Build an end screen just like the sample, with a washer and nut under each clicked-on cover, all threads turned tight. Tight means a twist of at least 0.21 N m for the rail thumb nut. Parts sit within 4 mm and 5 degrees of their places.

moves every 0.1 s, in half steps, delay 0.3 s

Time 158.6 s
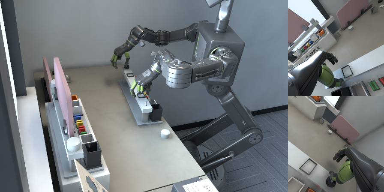C533 R484687620499600500407499462041t514518623i524574625m506575626r490540566l479539560e546667689 L515687547501600500593499537058t515490625i523417626m506417626r490460566l478461559e546624481

R534500517t506503501
R523508512
R514516508e514498515
R507518503
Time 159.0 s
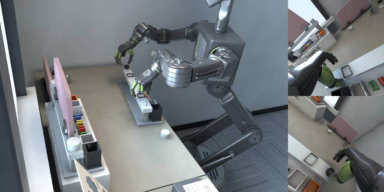C533 R491685624499600499407499462041t514518624i524574625m506575626r490540566l479539560e551666695 L515687547501600500593499537058t515490625i523417626m506417626r490460566l478461559e546624481

R503518501
R502516499
R497512490
R485506471
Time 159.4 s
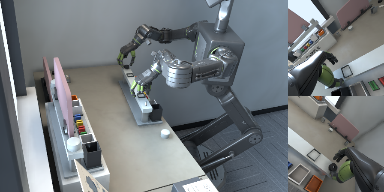C533 R492689625499600500407499462040t515520624i524574625m506575626r490540566l479539560e553666697 L515687547501600500593499537058t515490625i523417626m506417626r490460566l478461559e546624481

R475500461
R467498468
R464496486t500506500
R464498510t498507500
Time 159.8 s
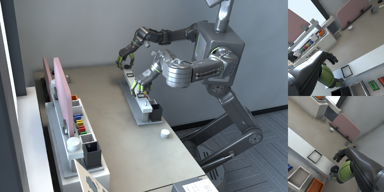C533 R490691621500600499407500462045t515514624i524574625m506575626r490540566l479539560e550668692 L515687547501600500593499537058t515490625i523417626m506417626r490460566l478461559e546624481

R472498528t497507500
R490498541t494505500
R509500543t493500500
R527500533t493495500
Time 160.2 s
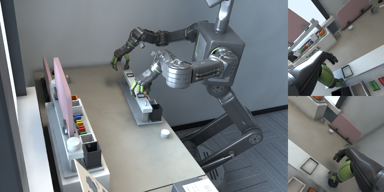C533 R483691619500600499407499462039t520520625i524574625m506575626r490540566l479539560e547668689 L515687547501600500593499537058t515490625i523417626m506417626r490460566l478461559e546624481

R540500516t495490501
R543502493t498487501
R534500475t502486501
R520500460t508488501
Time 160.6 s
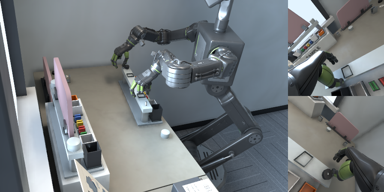C533 R486690627499600500407499462030t510529623i524574625m506575626r490540566l479539560e552666695 L515687547501600500593499537058t515490625i523417626m506417626r490460566l478461559e546624481

R500498456t512494501
R479498464t512501501
R466498485t509507501
R465498507500500500500t505510500
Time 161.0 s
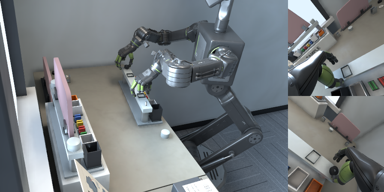C533 R490691621499600500408499462051t510509624i524574625m506575626r490540566l479539560e550668692 L515687547501600500593499537058t515490625i523417626m506417626r490460566l478461559e546624481

R473498525t500512500
R488496539t496511500
R507498543
R526500536t491499500
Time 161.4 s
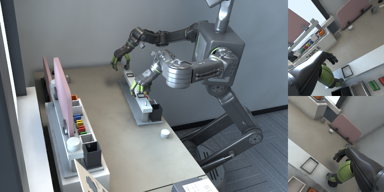C533 R483691620500600499408500462043t525517624i524574625m506575626r490540566l479539560e547668689 L515687547501600500593499537058t515490625i523417626m506417626r490460566l478461559e546624481

R540502520t489492501
R546504498t490485502
R539504479t494477504
R527506463t501472505
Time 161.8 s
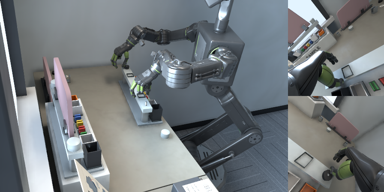C533 R485690626499600499407499463021t516538621i524574625m506575626r490540566l479539560e551667695 L515687547501600500593499537058t515490625i523417626m506417626r490460566l478461559e546624481

R509506457t505468505
R494506462t513466505
R487506475t520468505
R484506493t526473504
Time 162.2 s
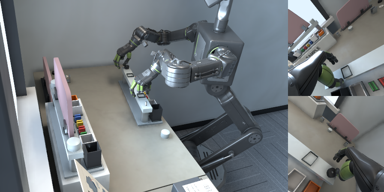C533 R487690622498600500407498462027t497533620i524574625m506575626r490540566l479539560e550668692 L514687548501600500593499537058t515490625i523417626m506417626r490460566l478461559e546624481

R488506512t530478503
R501508525t530483501
R519508528t529488500
R538508524t523490500
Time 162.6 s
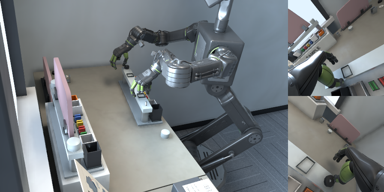C533 R481689622499600500408499461047t504513623i524574625m506575626r490540566l479539560e547667690 L515687547501600500593499537058t515490625i523417626m506417626r490460566l478461559e546624481

R550506510t519491500e529496529
R557502490t515498499
R544498483t499508500
R523500488t486513501
